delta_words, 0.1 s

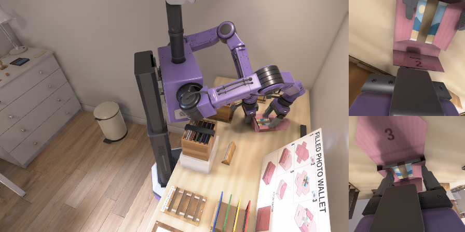R 434 859 790, -41 91 -7, 4 -6 -100, 77. L 332 880 818, 8 100 0, 4 0 -100, 0. Base. Camera 1693, -7 70 71, 100 9 0

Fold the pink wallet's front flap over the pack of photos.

R left 1 down 10 near 2 tipnear 1 open 1 L right 7 up 7 away 1 tipright 2 open 1
